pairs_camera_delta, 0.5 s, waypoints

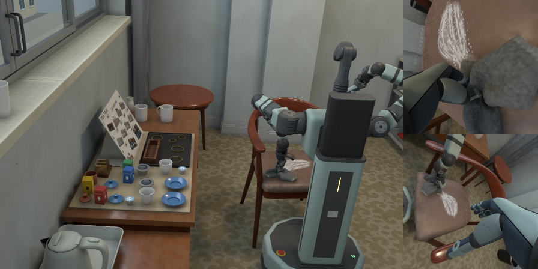R 788 -160 2213, 9 94 32, -75 -14 65, 81, tips 13 -10 103, 18 89 104, 3 90 105, -11 90 102. L 454 218 2436, -32 93 18, -44 3 -90, 0, tips 15 -32 105, 18 -44 106, 3 -41 106, -10 -38 102. Base. Camera 1678, 4 -91 -42

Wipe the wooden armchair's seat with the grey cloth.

R: position x=+0 y=+0 z=+1 rotation rx=-0.1 ry=+0.0 rz=+0.0 | L: position x=+21 y=+2 z=+9 rotation rx=+0.8 ry=+1.3 rz=-2.5 thumb thumb_x=+4 thumb_y=-41 thumb_z=-28 index index_x=-4 index_y=+27 index_z=-16 middle middle_x=+2 middle_y=+13 middle_z=-8 ring ring_x=+0 ring_y=-1 ring_z=+0 | base forward=+0 left=+0 turn_left=+0.0
